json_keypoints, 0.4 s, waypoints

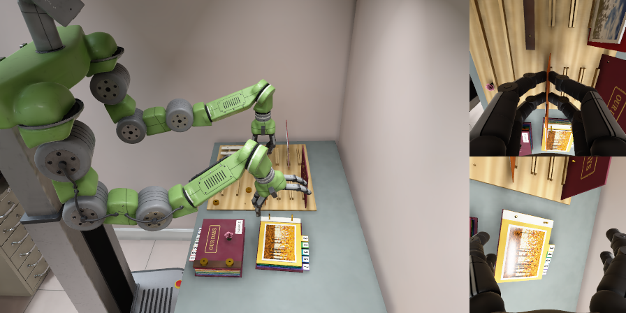R 607 -54 159, 37 24 -90, 92 4 39, 126, tips 18 -88 137, 18 88 137, -18 88 137, -18 -88 138. L 585 242 153, 0 0 -100, 99 -13 0, 0, tips 19 6 147, 18 -7 147, -18 -7 146, -18 6 146. Base. Camera 465 -847 904, 0 82 -57, 100 -5 -7
{"right": {"points": [562.2, -82.9, 266.6, 539.6, -56.7, 130.4, 673.9, -50.9, 187.7], "thumb": [18.3, -88.2, 137.4], "index": [18.4, 88.1, 137.5], "middle": [-18.4, 88.2, 137.3], "ring": [-18.4, -88.2, 137.7]}, "left": {"points": [584.9, 242.5, 273.3, 594.5, 240.6, 153.2, 574.7, 243.3, 153.3], "thumb": [18.5, 6.0, 146.5], "index": [18.4, -6.8, 146.6], "middle": [-18.4, -6.8, 146.3], "ring": [-18.4, 6.4, 146.1]}, "base": [0.0, 0.0, 0.000]}

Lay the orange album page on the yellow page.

{"right": {"points": [542.9, -122.6, 279.4, 553.0, -77.8, 146.7, 662.3, -59.0, 241.7], "thumb": [18.3, -87.6, 137.0], "index": [18.4, 88.6, 137.3], "middle": [-18.4, 88.2, 137.2]}, "left": {"points": [586.9, 242.9, 343.0, 596.6, 241.1, 223.0, 576.8, 243.7, 223.0], "thumb": [18.5, -7.9, 139.3], "index": [18.4, 13.2, 135.6], "middle": [-18.4, 12.2, 136.0], "ring": [-18.4, -11.4, 136.3]}}
